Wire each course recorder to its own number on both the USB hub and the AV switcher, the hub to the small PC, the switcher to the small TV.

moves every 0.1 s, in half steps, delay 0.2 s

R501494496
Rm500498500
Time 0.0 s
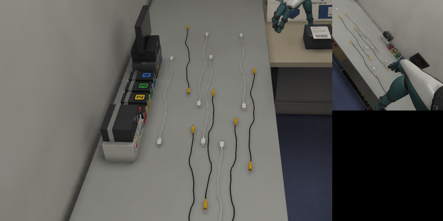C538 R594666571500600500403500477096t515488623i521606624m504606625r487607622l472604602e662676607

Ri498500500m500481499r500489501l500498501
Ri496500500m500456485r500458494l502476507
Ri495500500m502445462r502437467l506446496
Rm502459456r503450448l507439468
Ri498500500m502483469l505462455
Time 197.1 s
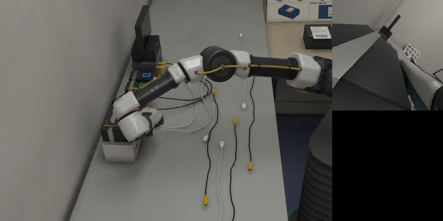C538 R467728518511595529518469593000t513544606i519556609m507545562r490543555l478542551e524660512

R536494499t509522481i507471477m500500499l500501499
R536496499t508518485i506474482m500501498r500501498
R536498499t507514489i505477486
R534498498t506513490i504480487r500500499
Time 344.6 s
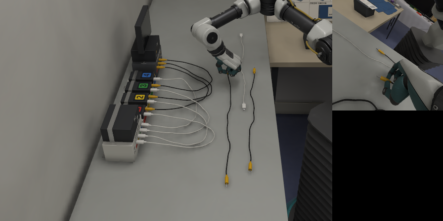C538 R541731600487598516599515494000t518537606i519556608m507546562r490543555l478543550e585666630

hold
hold
hold
hold
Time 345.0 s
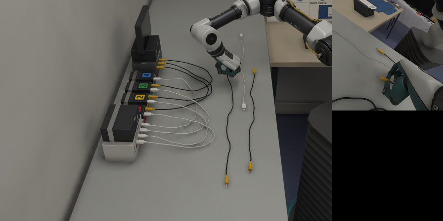C538 R540731600487598516599514494000t518537606i519556608m507546562r490543555l478543550e585667630

hold
hold
hold
hold
R481486513502492501500
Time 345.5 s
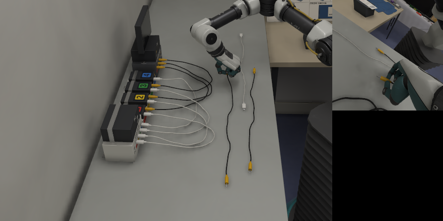C538 R540731600487598516599514494000t518537606i519556608m507546562r490543555l478543550e585667630

R458476526502482501500
R433464544503472503500
R420462552503464503500
R412458558505460504500t502514492i504484488m500499501r500500501l501499501
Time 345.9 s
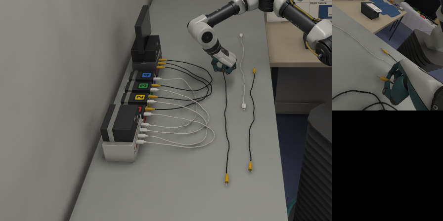C538 R533728605485598515599515504000t518537606i519556608m507546562r490543555l478543550e581657625

R410458559505456504500t502517490i504482486
R411462562504454506500t503520488i505479484
R412466564506450506500t503523485i506477481
R414472565506444508500t504525483i507475478
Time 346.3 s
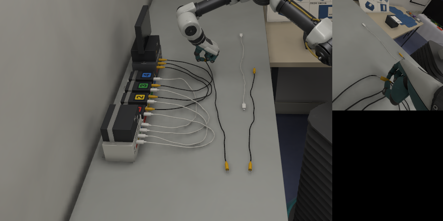C538 R515720616479597512593516532000t518537606i519556608m507545563r490543556l478542551e574648614

R417478562506440508500t504527480i507474475
R429490557505438510500
R444500551505438510500
R459514543503436509500
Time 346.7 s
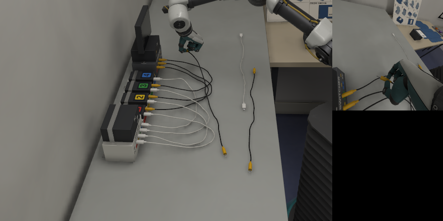C538 R497717629471595505573519566000t518537606i519556608m507545563r490543556l478542551e570648609

R469524536501436511500
R479538527501438511500
R484546522499440510500
R482546515499452508500
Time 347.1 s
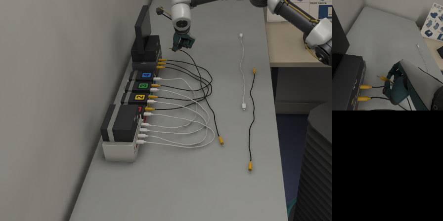C538 R489723636465593490532521592000t518537606i519556608m507545563r490543556l478542551e575652617

R480538510500466506500
R486520504
Rt504525482i507474476
R504494499500500500500t503521486i506477480m500501499r500501498l500501499
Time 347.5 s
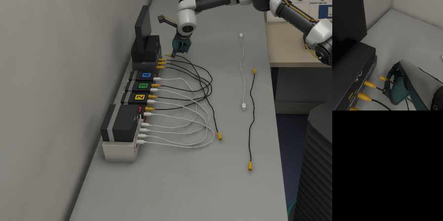C538 R485730638465592483512522597000t518537606i519556608m507545563r490543556l478542551e577658622

R504494499t502518489i505480484m500501498l500501498
R504496499t501514492i504483487
Rt501512493i503485489
Rm500500501l500500501
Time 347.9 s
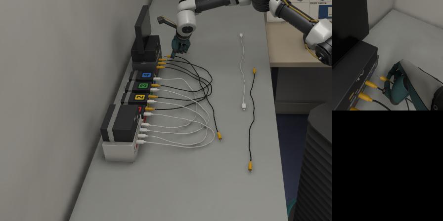C538 R485730638465592483512522597000t518537606i519555608m507546561r490544554l478543549e577658621

hold
Rr500500501
hold
hold
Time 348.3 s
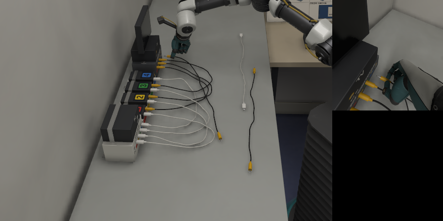C538 R485730638465592483512522597000t518537606i520555608m507546562r490544555l478543550e577658621

R497496503
R490498505
R486498506
R491496503
R494494500
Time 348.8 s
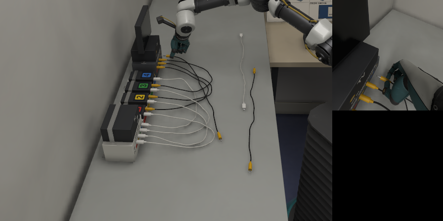C538 R484730639465592483512522597000t518537606i520555608m507546562r490544555l478543550e574658619

R498494499
R498496499
R498496499
R498496499
